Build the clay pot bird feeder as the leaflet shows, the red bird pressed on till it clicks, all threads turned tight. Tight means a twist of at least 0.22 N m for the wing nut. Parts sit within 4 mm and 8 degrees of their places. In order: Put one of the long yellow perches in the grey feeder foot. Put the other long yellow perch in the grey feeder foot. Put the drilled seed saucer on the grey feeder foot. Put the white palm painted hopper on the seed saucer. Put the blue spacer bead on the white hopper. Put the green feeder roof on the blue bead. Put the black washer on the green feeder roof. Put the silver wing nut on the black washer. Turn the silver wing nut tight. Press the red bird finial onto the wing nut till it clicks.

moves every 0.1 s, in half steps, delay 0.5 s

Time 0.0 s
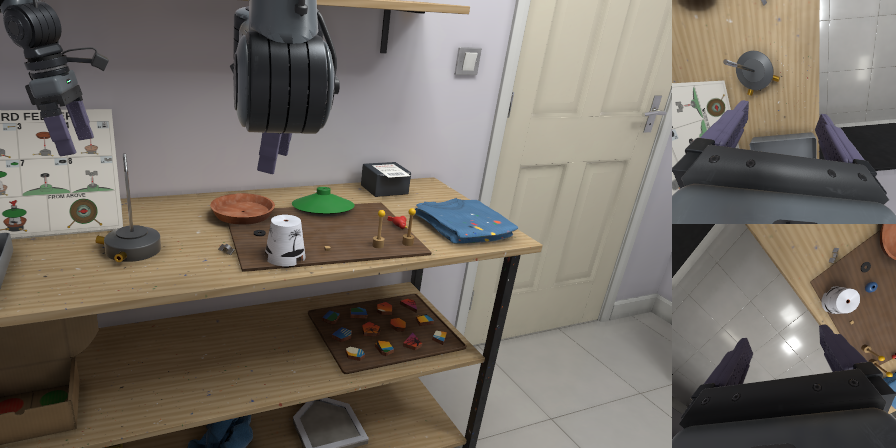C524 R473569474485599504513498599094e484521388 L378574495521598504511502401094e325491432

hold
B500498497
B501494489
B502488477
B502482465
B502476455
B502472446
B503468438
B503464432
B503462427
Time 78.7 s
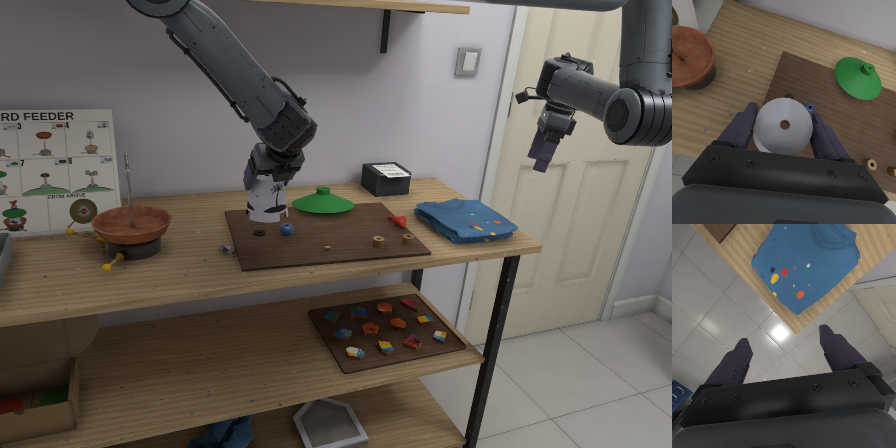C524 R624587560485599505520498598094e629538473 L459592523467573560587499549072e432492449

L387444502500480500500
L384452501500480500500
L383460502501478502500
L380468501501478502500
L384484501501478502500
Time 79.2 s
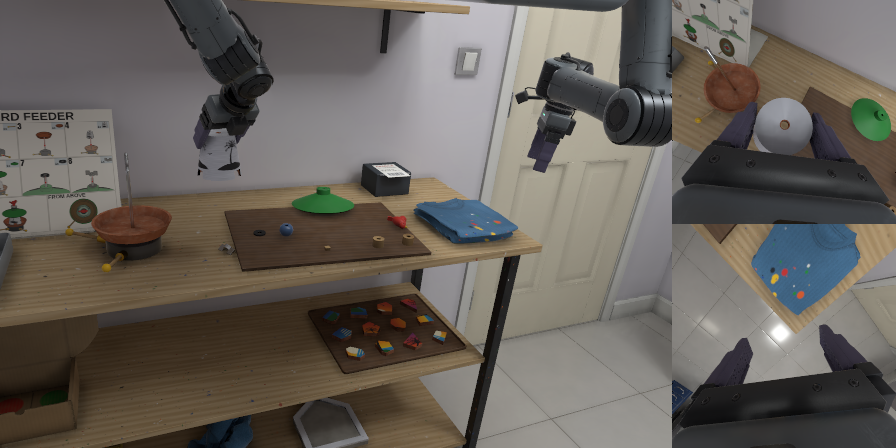C524 R624587560485599505520498598094e629538473 L434574524458574553578500562072e426469446

L395496500501478502500
L424506501501482502500
L450508500501488502500
L476506500501494502500
hold
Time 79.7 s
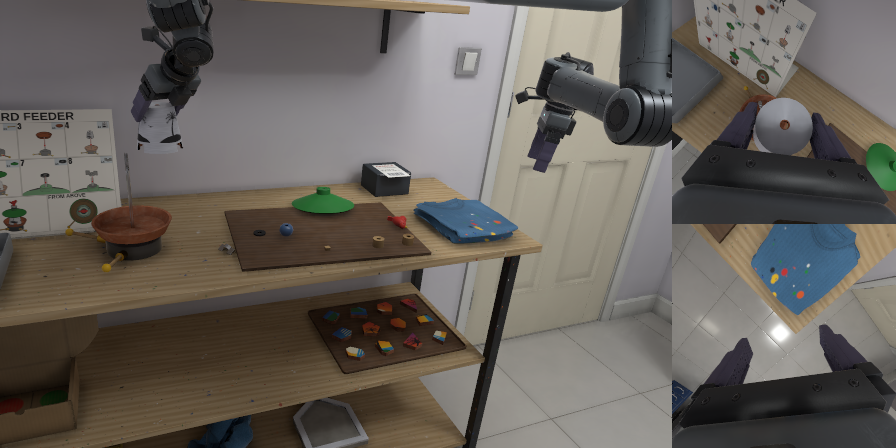C524 R624587560485599505520498598094e629538473 L402563524448573544564500576072e427453443

hold
hold
L500516500
L498532501499500498500
L501550502
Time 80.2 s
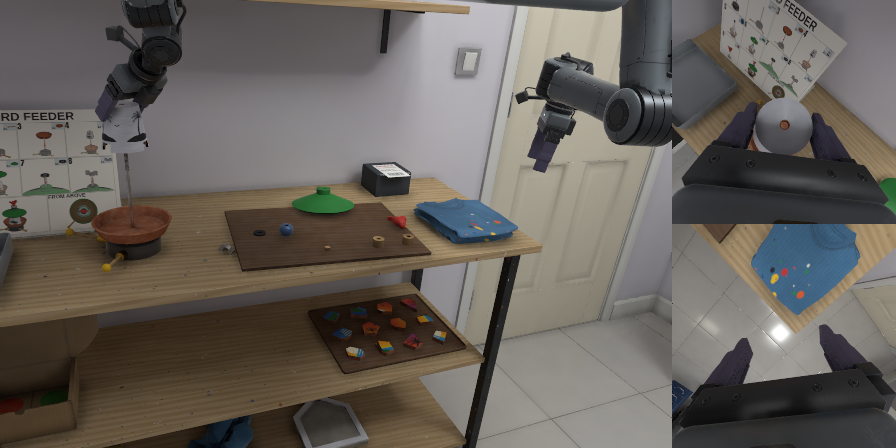C524 R624587560485599505520498598094e629538473 L386564525442572538555500584072e426457444

L500562500
L502570499
L500568500
L500558500
L502550499
L500540500
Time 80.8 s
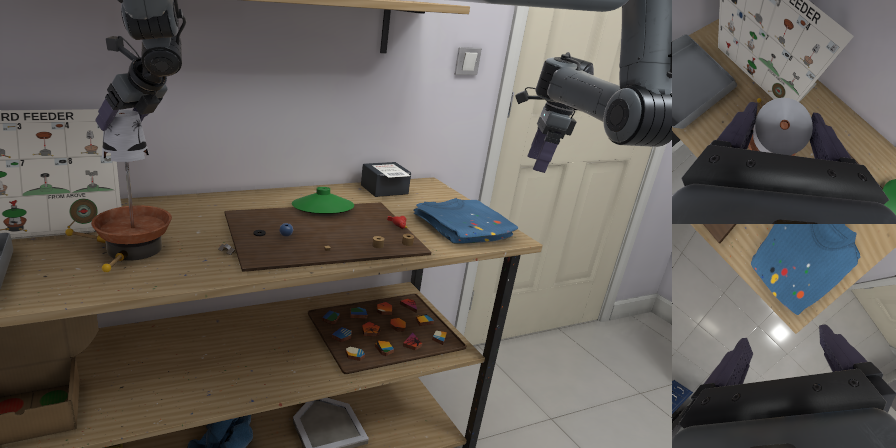C524 R624587560485599505520498598094e629538473 L386571525442573538555500584072e426462446

L500538500
L500548500e505536517
L500562500e509548525
L501566502
L500566500
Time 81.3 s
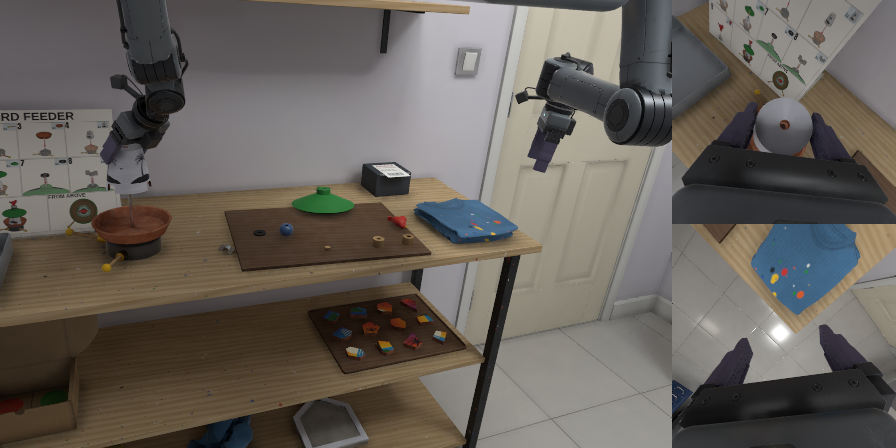C524 R624587560485599505520498598094e629538473 L386588525442573538555500584072e426476450

L500550500
L502532499
L499514498
hold
L500500500
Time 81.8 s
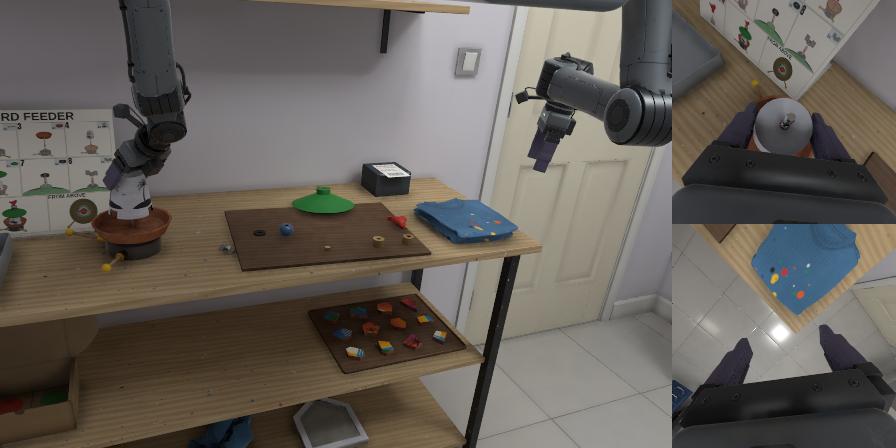C524 R624587560485599505520498598094e629538473 L386605525442573538555500584072e430491457

hold
L500502500500500500522
hold
hold
hold
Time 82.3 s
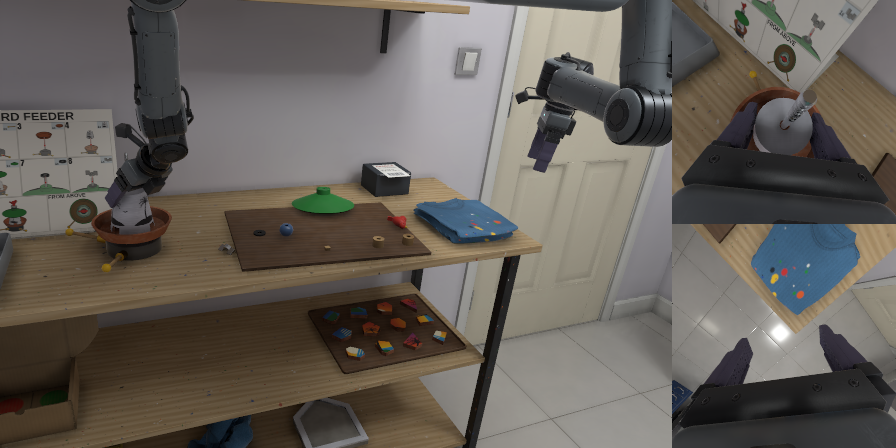C524 R624587560485599505520498598094e629538473 L386611525442573538555500584072e431495458

hold
hold
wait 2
L512484493
L526468484
L534454474
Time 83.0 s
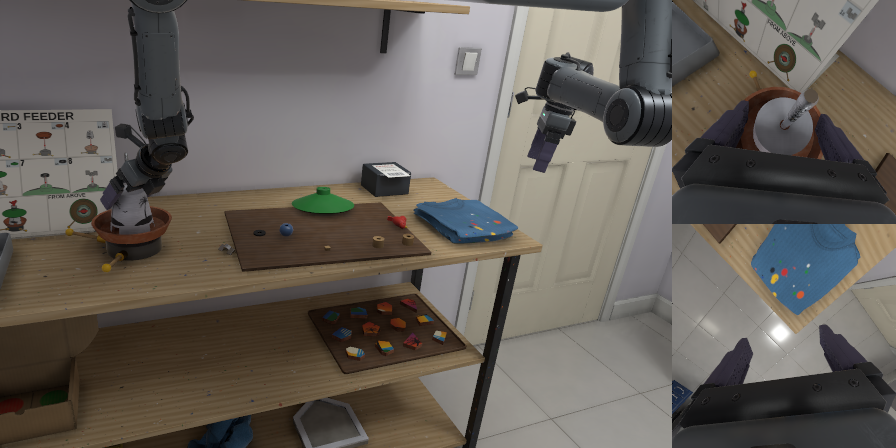C524 R624587560485599505520498598094e629538473 L386611525442573538555500584094e431495458

L543450474500500500460
L558454479500504500500
L578466488500508500500
L599484502500514500500
L617502516502520499500
L622516525502522499500
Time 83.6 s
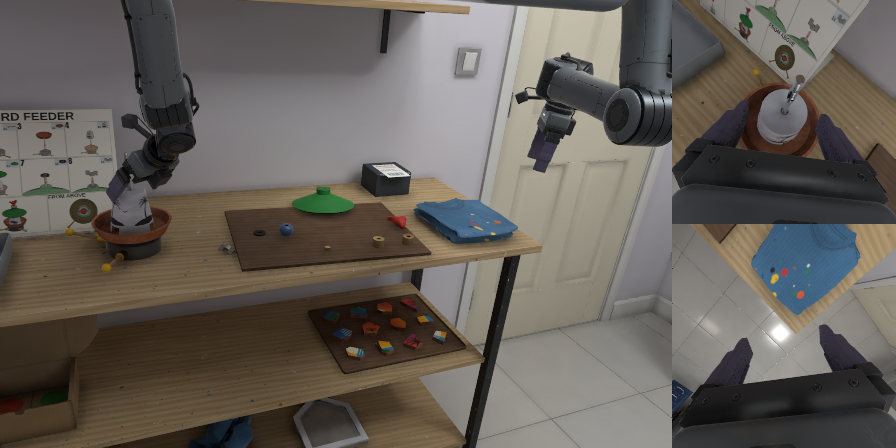C524 R624587560485599505520498598094e629538473 L392604521442572538555500584094e429488454

L620522528500522500500
L619526531500522500500
L618530533503522501500e525568522
L616534534503520501500e531574530
L613536538503520501500
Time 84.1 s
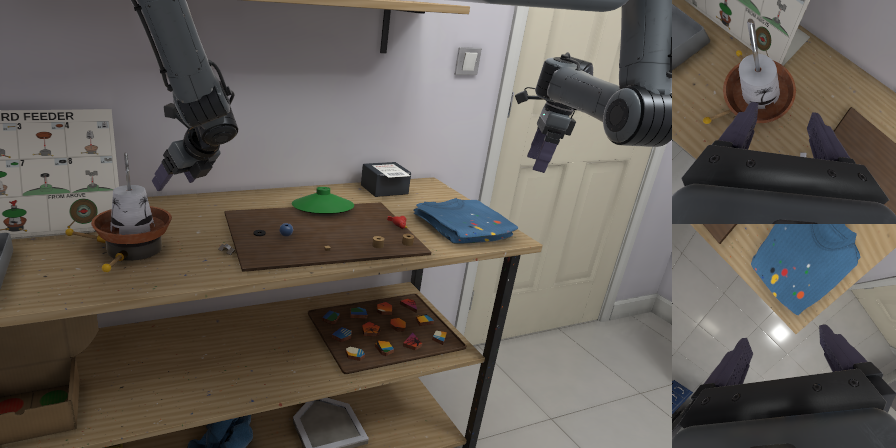C524 R624587560485599505520498598094e629538473 L418599521448573545565500576063e428483450

L611542538503522501500
L608546537503524503500
L598550540503526503500
L580554541503526503500
L548548534503522503500
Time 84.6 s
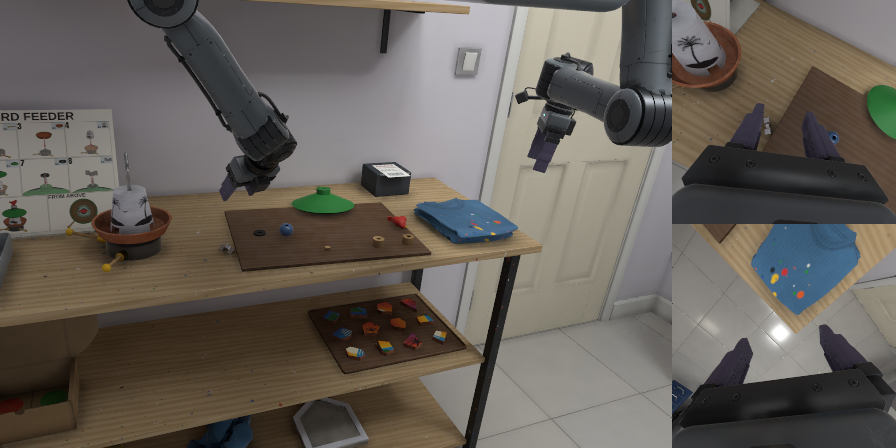C524 R624587560485599505520498598094e629538473 L450607529457572555578499562054e435501455

L523536523503516501500
L507518510
L501506502500504500500
hold
L498500501500500500500
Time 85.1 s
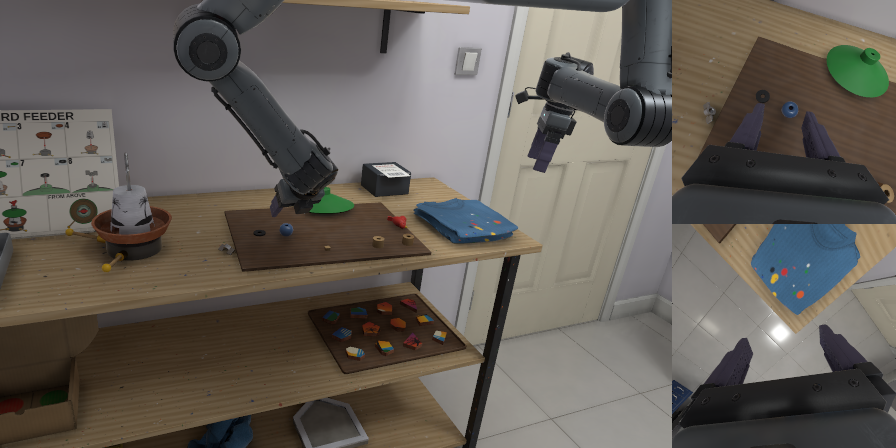C524 R624587560485599505520498598094e629538473 L476620540469569565591500542054e448520463

L497502503
L494516511
L489532520
L488544532
L486548537
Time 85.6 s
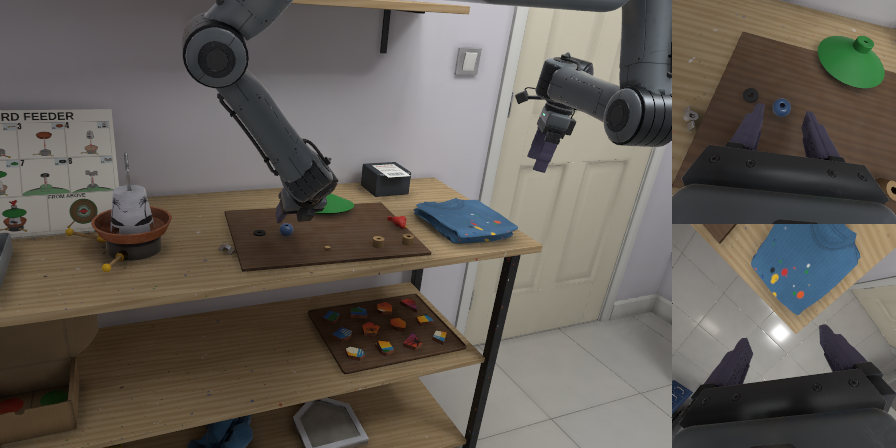C524 R624587560485599505520498598094e629538473 L477624542473568568593500537054e451522466

L488538532
L490526522
L494512511
hold
hold
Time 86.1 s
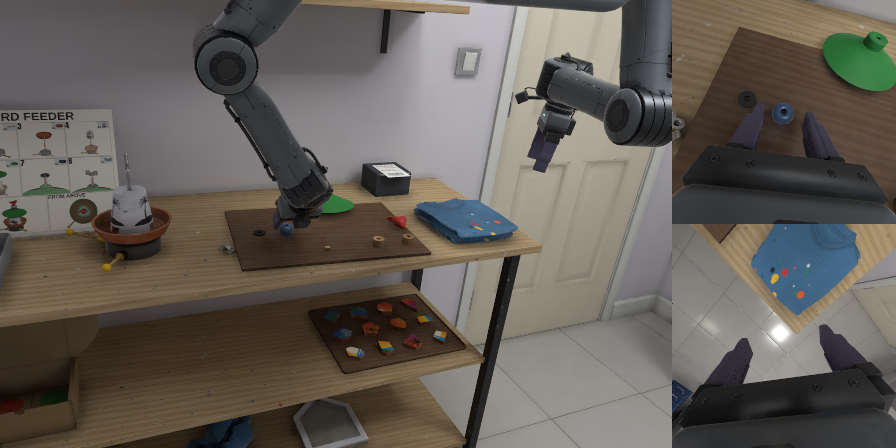C524 R624587560485599505520498598094e629538473 L475631548473568568593500537054e454525469

L499500498500500500460
L500500500500500500460
L500500500500500500460
hold
hold
L500500500500500500460
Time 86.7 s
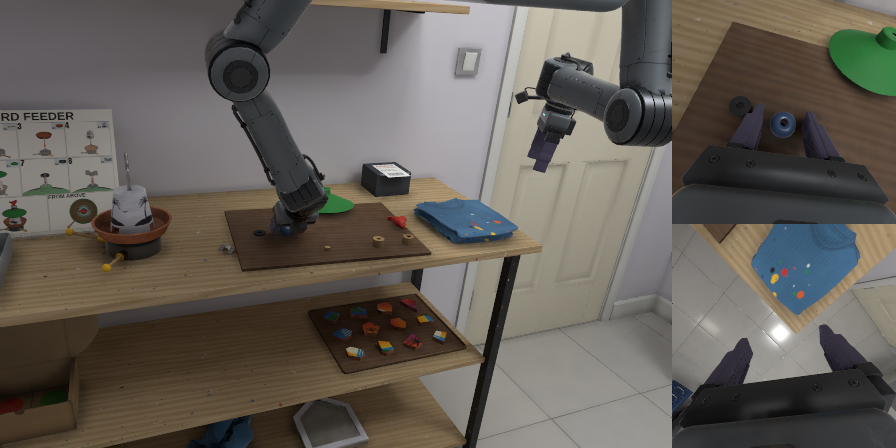C524 R624587560485599505520498598094e629538473 L473636552473568568593500537054e458528472

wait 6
L500482500
L497460499
L485436496500496500500
L473418492500494500500e444450481
L457410486500490500500e437440477
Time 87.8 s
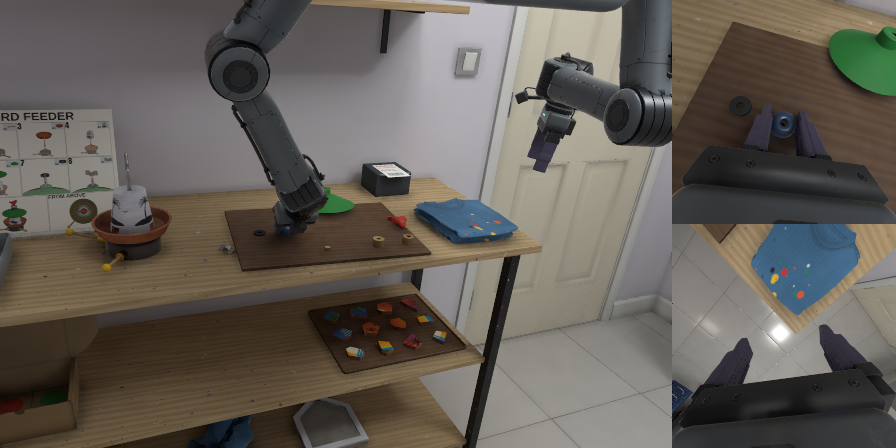C524 R624587560485599505520498598094e629538473 L473636552473568568593500537034e458528472

L442410482499486498500
L431414478497482499500
L424420477497482499500
L417426476500482500500
L414430473500482500500
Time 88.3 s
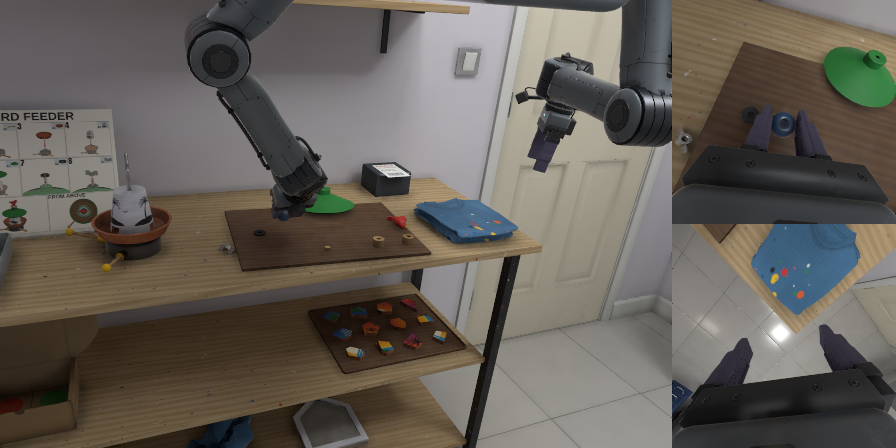C524 R624587560485599505520498598094e629538473 L470623551471569567592500539034e449521469

L411434472500482500500
L408438471500482500500
L406444470498480501500
L401450469498480501500
L399454470500482500500
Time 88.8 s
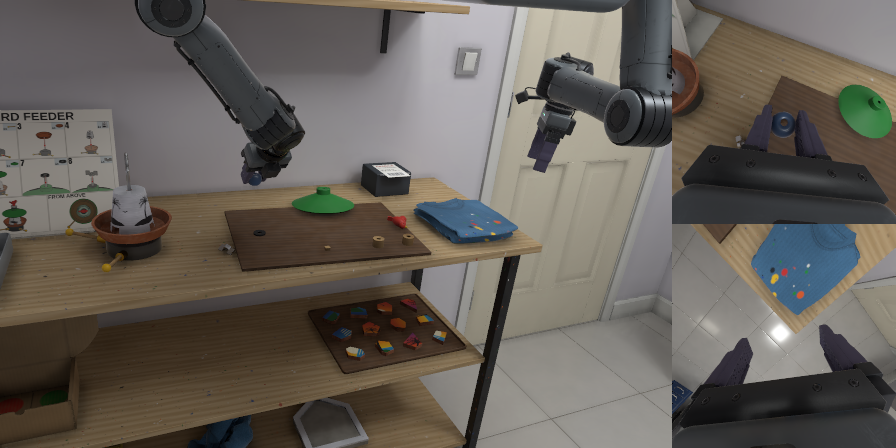C524 R624587560485599505520498598094e629538473 L449598544461570560584500555034e432497458

L398460467500480500500
L395470466500478500500
L395478466501478502500
L400490468501478502500
L413502471501480502500
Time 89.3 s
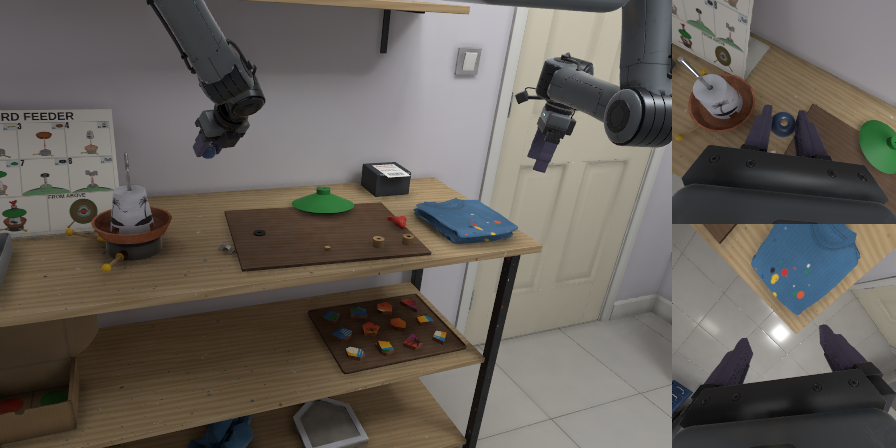C524 R624587560485599505520498598094e629538473 L423582536451570552573500569034e426476450

L436508480501484502500
L459510486501488502500
L482506493
L495502498
hold
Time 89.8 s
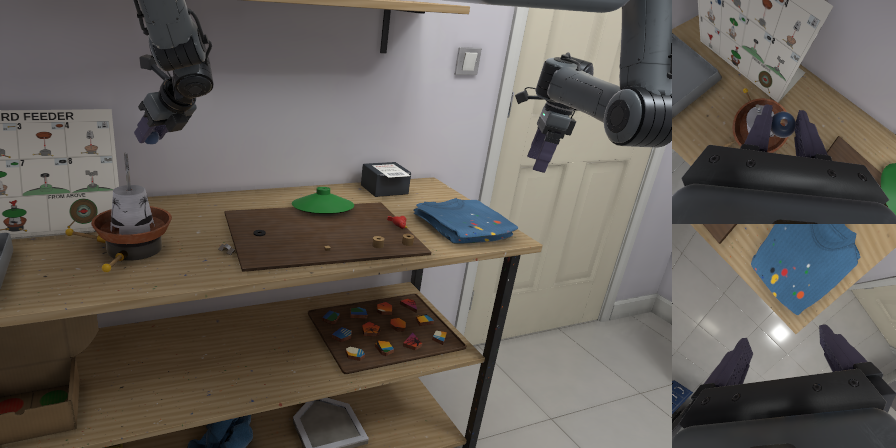C524 R624587560485599505520498598094e629538473 L397576527442569542559500581034e426468447

hold
L500508500
L500514500
L500510500
hold
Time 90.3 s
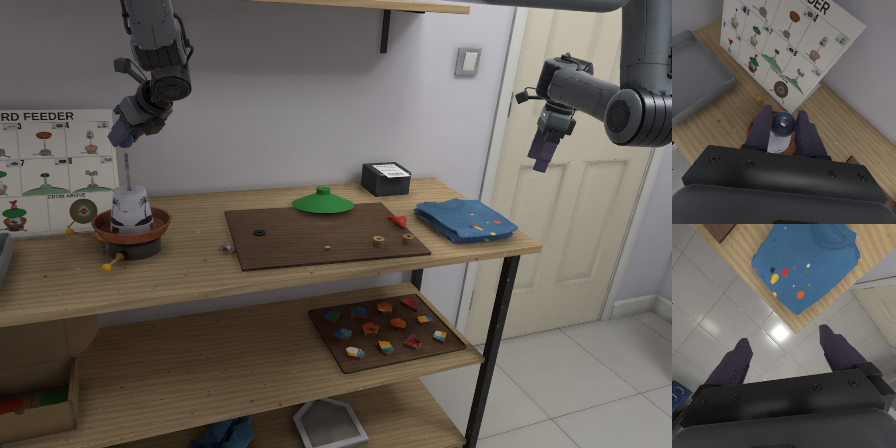C524 R624587560485599505520498598094e629538473 L387578524437568537551500586034e426469448

hold
hold
hold
L500504500
L500510500
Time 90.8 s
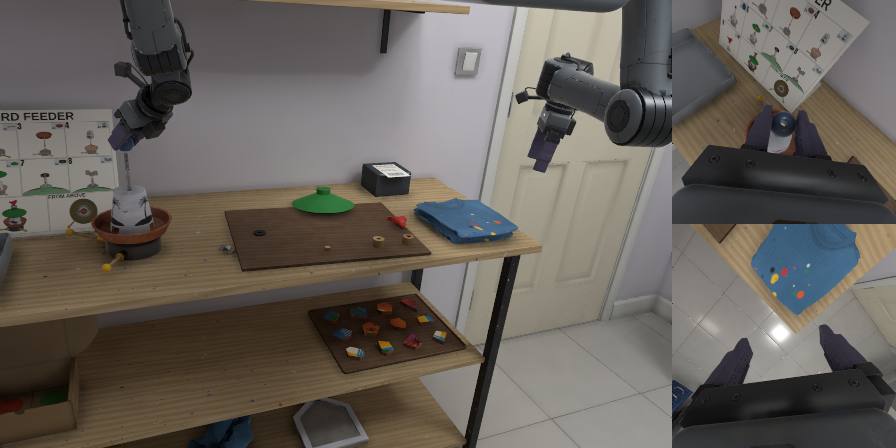C524 R624587560485599505520498598094e629538473 L387580524437568537551500586034e426470449

L500512500
L500510500
L500510500
hold
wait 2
L498514501
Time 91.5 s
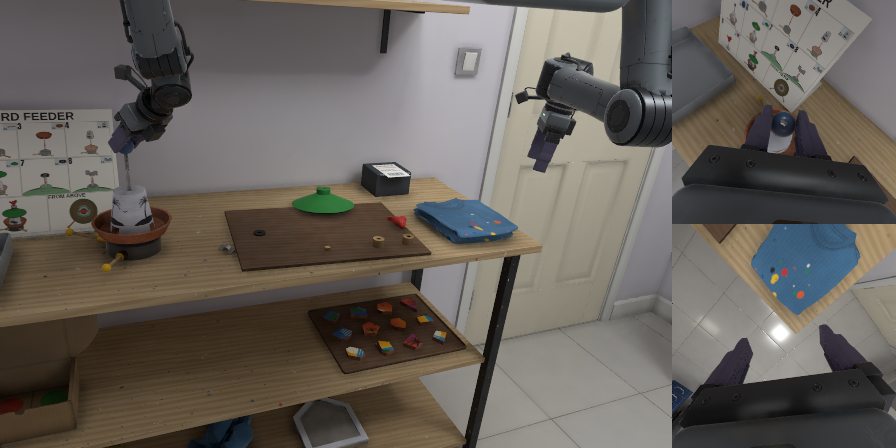C524 R624587560485599505520498598094e629538473 L387582524437568537552500586034e426472449

L498532501
L501548502
L500558500
L500560500
L500556500e510544522
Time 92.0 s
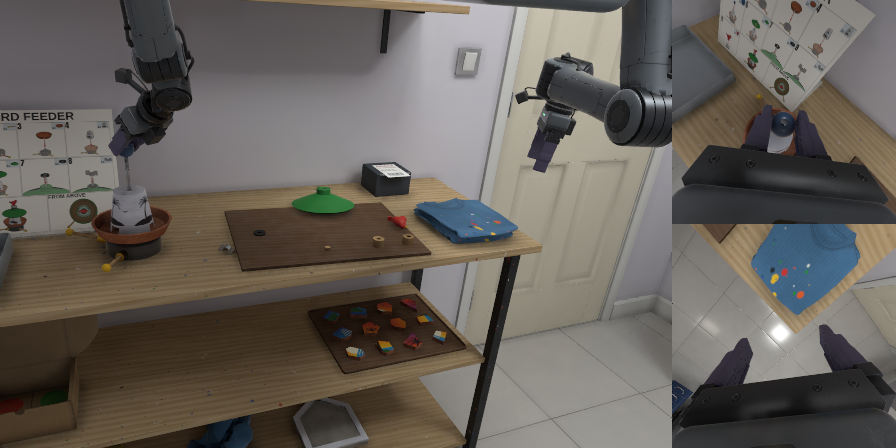C524 R624587560485599505520498598094e629538473 L387583524437568537552500586034e426473449

L500542500e508532518
L498526501e505518511
L500512500
hold
hold
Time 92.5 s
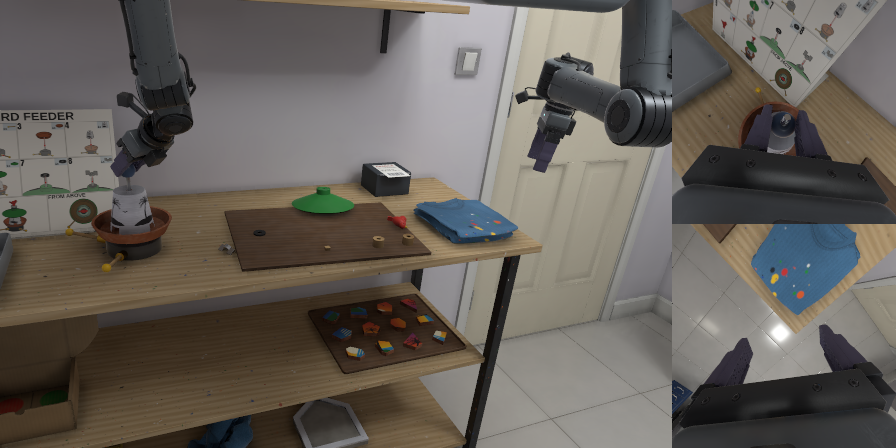C524 R624587560485599505520498598094e629538473 L387596524437568538552500586034e428484453

L500500500500500500515
hold
hold
hold
hold
